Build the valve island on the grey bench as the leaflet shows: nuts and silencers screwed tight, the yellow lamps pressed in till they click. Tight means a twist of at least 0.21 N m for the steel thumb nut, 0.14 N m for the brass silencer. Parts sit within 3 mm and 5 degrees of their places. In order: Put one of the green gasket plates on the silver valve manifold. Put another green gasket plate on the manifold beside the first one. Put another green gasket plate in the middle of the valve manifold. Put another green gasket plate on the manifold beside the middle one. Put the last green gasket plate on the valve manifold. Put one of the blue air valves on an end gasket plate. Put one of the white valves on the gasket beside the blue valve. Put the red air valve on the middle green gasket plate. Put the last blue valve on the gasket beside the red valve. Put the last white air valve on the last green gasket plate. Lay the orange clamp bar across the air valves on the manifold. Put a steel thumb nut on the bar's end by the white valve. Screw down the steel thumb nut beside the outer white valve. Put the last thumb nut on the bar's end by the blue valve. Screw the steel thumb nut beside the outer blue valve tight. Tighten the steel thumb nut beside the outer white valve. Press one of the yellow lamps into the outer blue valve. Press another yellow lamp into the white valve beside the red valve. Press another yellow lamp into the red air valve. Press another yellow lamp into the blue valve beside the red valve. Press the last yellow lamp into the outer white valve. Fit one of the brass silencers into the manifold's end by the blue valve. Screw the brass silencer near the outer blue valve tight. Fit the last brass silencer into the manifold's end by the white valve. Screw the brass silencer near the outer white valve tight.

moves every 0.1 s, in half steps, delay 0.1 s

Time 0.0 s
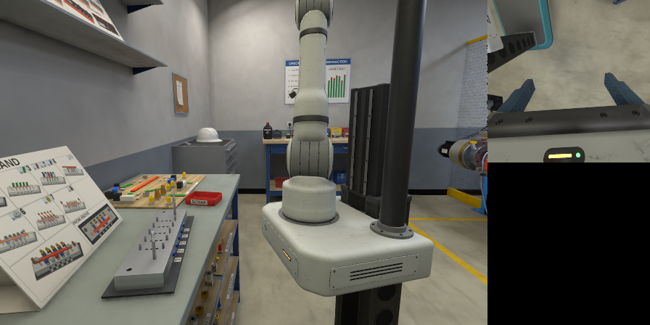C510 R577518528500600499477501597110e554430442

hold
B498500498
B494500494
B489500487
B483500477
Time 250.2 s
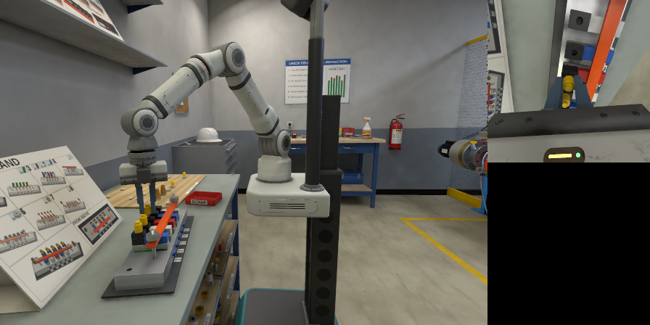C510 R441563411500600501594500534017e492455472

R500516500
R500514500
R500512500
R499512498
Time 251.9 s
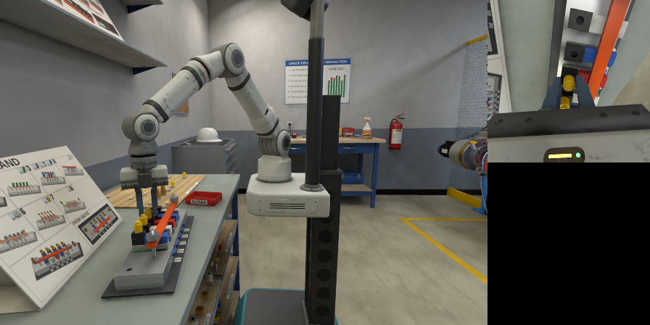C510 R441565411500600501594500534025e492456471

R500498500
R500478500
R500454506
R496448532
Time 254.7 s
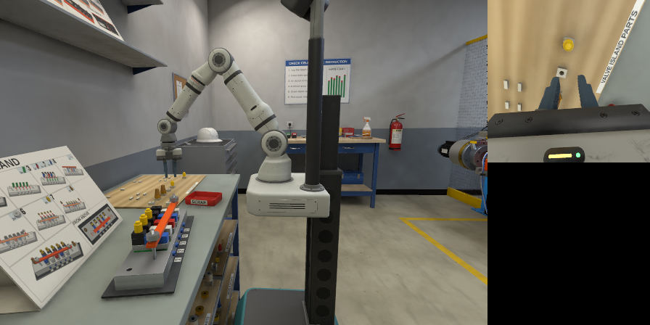C510 R417569545501600499597499525028e483444533

R491504550
R496502522
hold
R500500500
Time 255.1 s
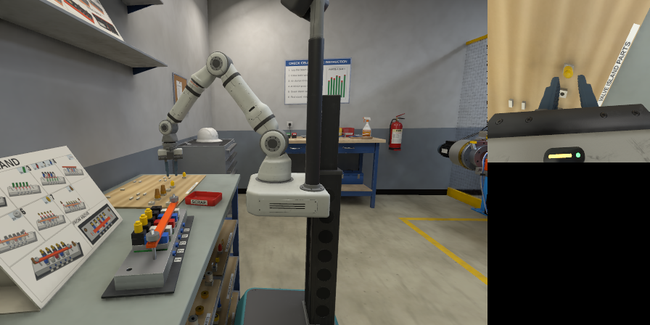C510 R415570554501600500597499524028e481446538

hold
hold
hold
R499518498
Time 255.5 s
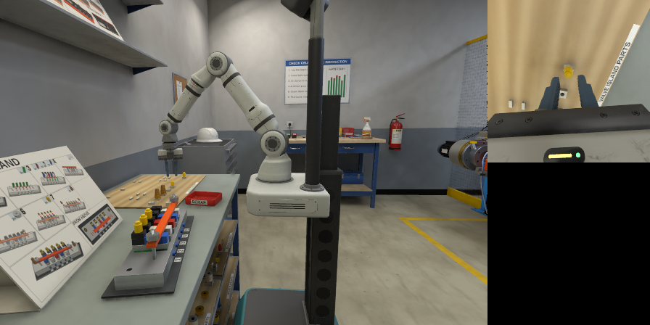C510 R415571554501600501597499524028e481446538

R499538498
R498544501
R500540500
R500528500
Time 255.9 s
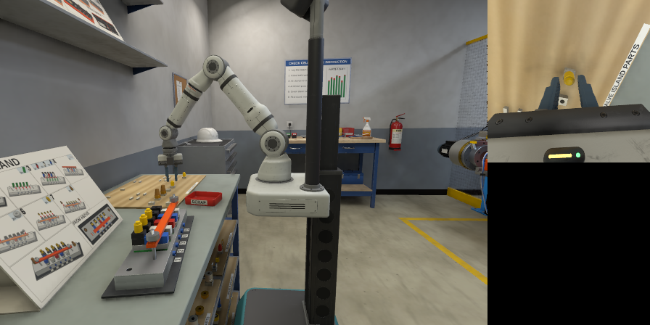C510 R415578554501600501597499524028e477449539

R500520500
R500510500
hold
hold
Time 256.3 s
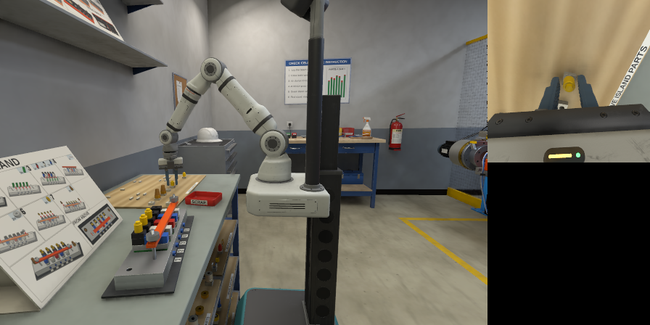C510 R415582554501600501597499525028e474452540

R500498500500502500480
hold
R500500500500500500500
R500500500
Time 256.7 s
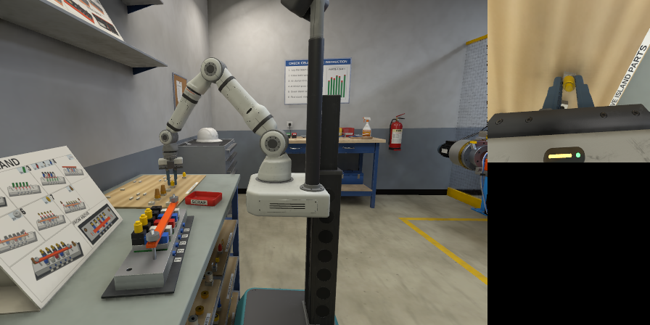C510 R415582554501600501597499524018e474452540

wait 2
R500498500
R500490500
R500480500
R500470500
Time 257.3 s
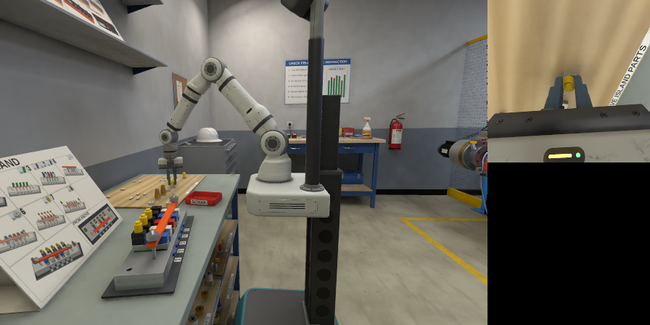C510 R415581554501600501597499524017e475451540

R500464500
R500464500
R500470500
R502484499
